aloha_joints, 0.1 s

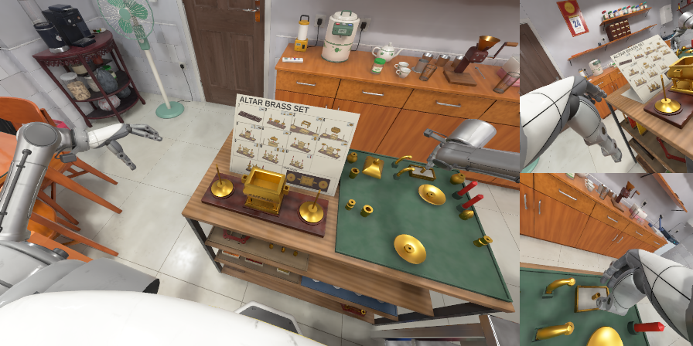R joints 73 53 -103 67 56 -42 87, 816 -436 76, 0 0 -100, 86 -50 0, 28, tips 15 29 134, 26 73 136, 7 73 135, -11 43 71. L joints -13 48 35 115 93 -69 -20, 466 524 177, 25 -38 -89, -88 30 -38, 104, tips 9 10 133, 25 -112 135, 6 -113 135, -11 -113 131. Torso joints 797. Base. Camera 127 24 651, 60 19 -78, 30 -95 0
[-0.230, 0.837, 0.608, 1.999, 1.617, -1.209, -0.346, 1.00, 0.009, 0.010, 0.133, 0.025, -0.112, 0.135, 0.006, -0.113, 0.135, -0.011, -0.113, 0.131, 1.279, 0.927, -1.795, 1.167, 0.980, -0.735, 1.520, 0.27, 0.015, 0.029, 0.134, 0.026, 0.073, 0.136, 0.007, 0.073, 0.135, -0.011, 0.043, 0.071, 0.797, 0.000, 0.000, 0.000]

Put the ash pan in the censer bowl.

[-0.231, 0.837, 0.608, 1.998, 1.617, -1.209, -0.346, 1.00, 0.009, 0.010, 0.133, 0.025, -0.112, 0.135, 0.006, -0.113, 0.135, -0.011, -0.113, 0.131, 1.251, 0.905, -1.791, 1.136, 0.959, -0.716, 1.532, 0.27, 0.015, 0.029, 0.134, 0.026, 0.073, 0.136, 0.007, 0.073, 0.135, -0.011, 0.043, 0.071, 0.797, 0.000, 0.000, 0.000]
